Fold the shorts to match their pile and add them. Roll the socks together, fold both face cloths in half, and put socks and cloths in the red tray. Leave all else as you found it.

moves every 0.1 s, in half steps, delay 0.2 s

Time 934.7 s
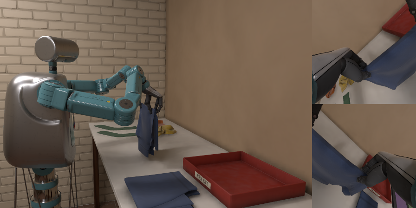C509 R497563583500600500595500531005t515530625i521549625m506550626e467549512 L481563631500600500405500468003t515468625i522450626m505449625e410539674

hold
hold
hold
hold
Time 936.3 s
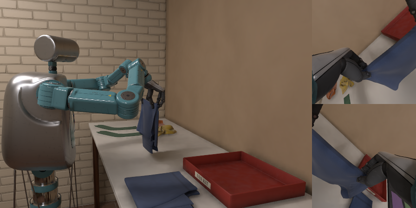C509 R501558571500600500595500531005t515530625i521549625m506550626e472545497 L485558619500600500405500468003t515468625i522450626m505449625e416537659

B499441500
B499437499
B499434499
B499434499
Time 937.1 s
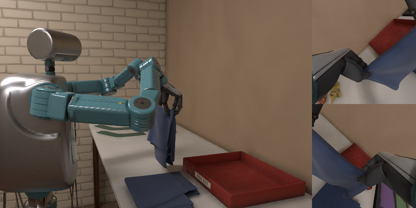C509 R518558518500600500595500531005t515530625i521549625m506550626e490545443 L502557566500600500405500469003t515468625i522450626m505449625e434537605

B499450499
B499456499
B499464500
B500472500
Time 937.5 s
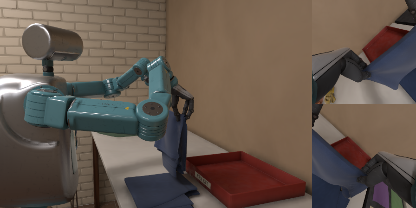C509 R526558492500600500595500530005t515530625i521549625m506550626e497545421 L511557540500600500405500469003t515468625i522450626m505449625e441537583

B500481500
B500491500
hold
hold
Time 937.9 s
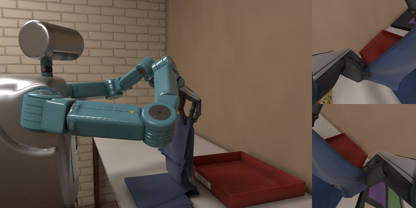C509 R529558483500600500595500530005t515530625i521549625m506550626e500545412 L514557532500600500405500469003t515468625i522450626m505449625e444537575

hold
hold
hold
hold
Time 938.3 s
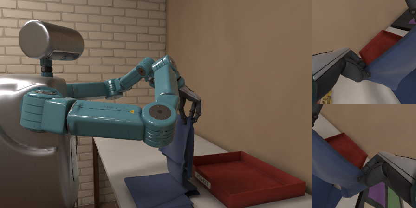C509 R529558484500600500595500530005t515530625i521549625m506550626e499545413 L514557532500600500405500469003t515468625i522450626m505449625e444537575

hold
hold
hold
hold
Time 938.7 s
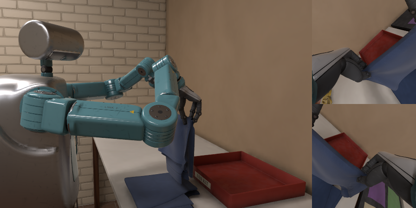C509 R529558484500600500595500530005t515530625i521549625m506550626e499545413 L514557532500600500405500469003t515468625i522450626m505449625e444537575

hold
hold
hold
hold
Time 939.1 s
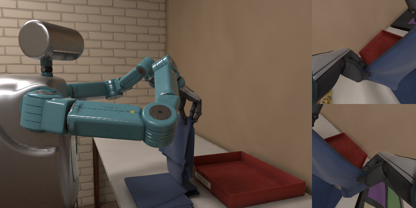C509 R529558484500600500595500530005t515530625i521549625m506550626e499545413 L514557532500600500405500469003t515468625i522450626m505449625e444537575

hold
hold
hold
hold
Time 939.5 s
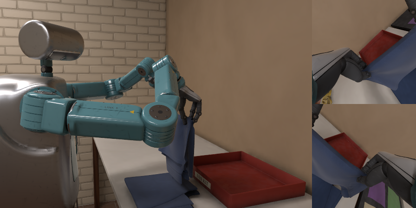C509 R529558484500600500595500530005t515530625i521549625m506550626e499545413 L514557532500600500405500469003t515468625i522450626m505449625e444537575

R507500503503500491500 L505500503503500491500
R511502508506500485500 L511502508506500485500
R514504510505498481500 L512504510505500481500
R513506508505498481500 L511506508505500481500
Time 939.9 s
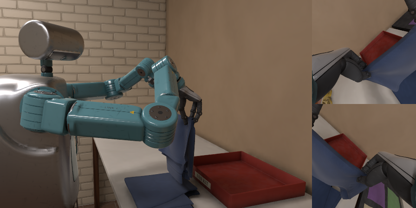C509 R531558484506600502595494530005t515530625i521549625m506551626e499546412 L515558533505600502405506469003t515468625i522450626m505449625e443538576

R511508506507500481500 L511508506507500481500
R509508507507500481500 L509510505507500481500
R507510505507498481500 L507512503505500481500
R505512503507498481500 L503512504505498481500
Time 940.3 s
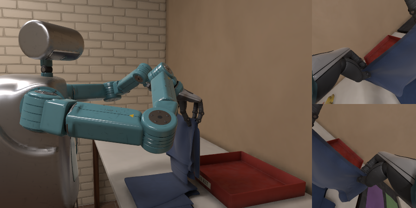C509 R534559486520598506593479530005t515530625i521549625m506551626e499549410 L518559535520598507407521470003t515468625i522449626m505449625e441541578

R502516502507500481500 L502516502505498481500
R502520500505500481500 L500522502507500481500
R502530500505500481500 L500530502507500481500
R500536500507500481500 L500536500507500481500
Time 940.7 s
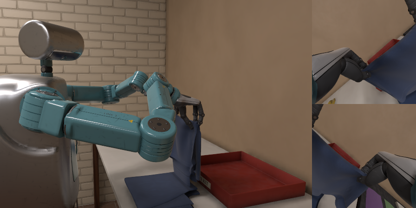C509 R535563487535593512588463530005t515531624i521549625m507551626e498554406 L519564535535593512412537471003t515467625i522449626m505449625e439545580

R500544498507500481500 L500544498505500481500
R498544498505500481500 L498544500505500481500e485530506
R498528500 L498528500
R500510500501500496500 L498508500501500496500
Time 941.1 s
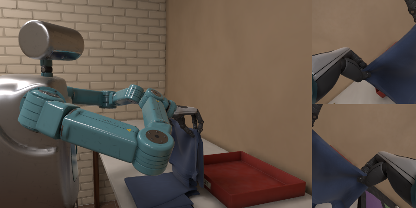C509 R536571487546587515583452528004t515531624i521549625m507551626e495562402 L519571536546588515417548472003t515467625i522449626m505449625e436552582

L500500500
hold
hold
hold
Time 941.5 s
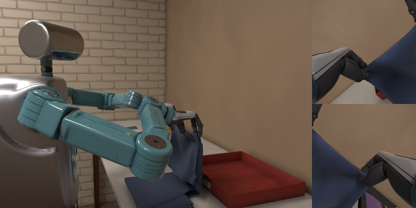C509 R536573487548587516582450527004t515531624i521549625m507551626e494563401 L519572535548587516418550472003t515467625i522449626m505449625e435553582

hold
hold
hold
hold
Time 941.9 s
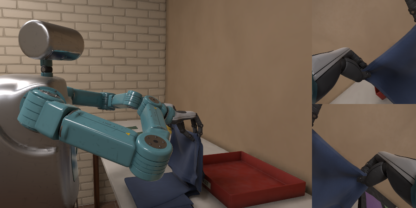C509 R536573487547587516582450527004t515531624i521549625m507551626e494563401 L519573536547587516418550472003t515467625i522449626m505449625e435553582

hold
hold
R498502500 L500504500
R496520501e497504496 L498520498
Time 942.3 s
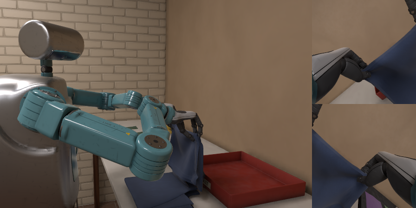C509 R536573487547587516582450527004t515531624i521549625m507551626e494563401 L519572536547587516418550472003t515467625i522449626m505449625e435553582

R496538499e495512493 L496538499
R495542497 L493542497
R491538497 L491538497
R485528496 L487528496
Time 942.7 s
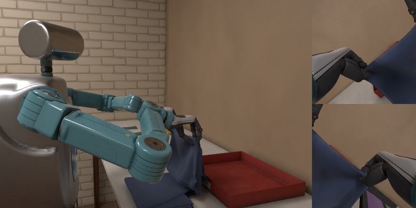C509 R535580487547587516582450527004t515531624i521549625m507551626e493565400 L519580535547587516418550472003t515467625i522449626m505449625e434557582

R481518493 L481520495
R472514490 L473514492
R464512487 L464510487
R459510486 L457510486e492504503
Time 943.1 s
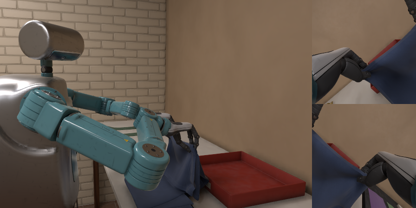C509 R531584486548587516582450527004t515531624i521549625m507551626e492568399 L515584534548587516418550472003t515467625i522449626m505449625e433560582

R457508486 L457510486
R459510486 L459510486
R462514488e495508491 L462514488
R464516487 L464516487
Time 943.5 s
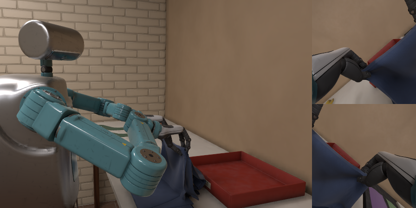C509 R522586483548587516582450527004t515531624i521549625m507551626e490571396 L506586531548586516418550472003t515467625i522449626m505449625e431562583

R464518489 L464518489
R466520489 L466518489
R466518489 L466520489
R466522489 L468522489e496510499
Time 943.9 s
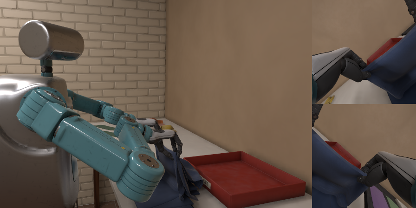C509 R514590480548586516582450527004t515531624i521549625m507551626e488574395 L498590528548587516418550472003t515467625i522449626m505449625e429565583

R468522489 L468522489
R470522490 L468522491500500502500
R470524490 L468524489
R470526490500500502500e491512495 L470526490
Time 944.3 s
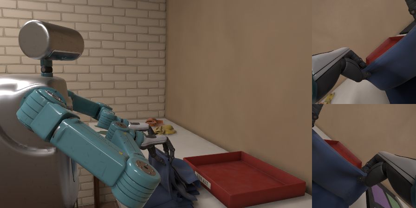C509 R507594478548587516582450527004t515531624i521549625m507551626e485577394 L491594526547587516418550472003t515467625i522449626m505449625e427568582

R470528490e491510495 L472526490
R472528490498500502500 L472528490
R473528492 L472530490500500502500
R474530492 L474532492
